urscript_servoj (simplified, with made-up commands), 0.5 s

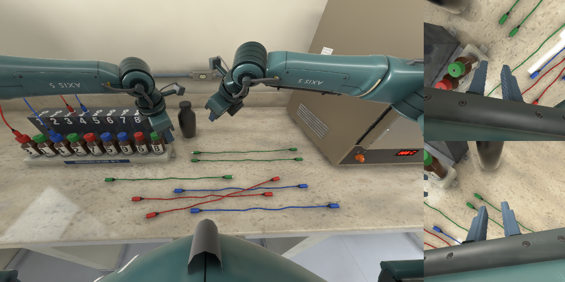R joints 106 30 -92 106 -103 69 33, 516 -28 221, 51 27 -82, 68 -70 20, 23. L joints 115 38 -108 108 -86 72 6, 483 129 167, 28 -7 -96, -86 -46 -22, 23. Torso joints 436. Base. Camera 113 -3 462, 75 -2 -66, -3 -100 0
right: servoj([1.8421, 0.5321, -1.6025, 1.8527, -1.7941, 1.2091, 0.5678])
right: rq_move(201)
left: servoj([2.0026, 0.6665, -1.8900, 1.8851, -1.5015, 1.2570, 0.0964])
left: rq_move(201)
set_torso([0.436])
set_base([0.000, 0.000, 0.0000])

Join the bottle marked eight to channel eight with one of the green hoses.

right: servoj([1.8370, 0.6417, -1.6510, 1.7189, -1.5947, 1.3885, 0.0258])
left: servoj([1.9480, 0.4264, -1.9125, 1.6433, -1.4315, 1.3915, -0.0648])
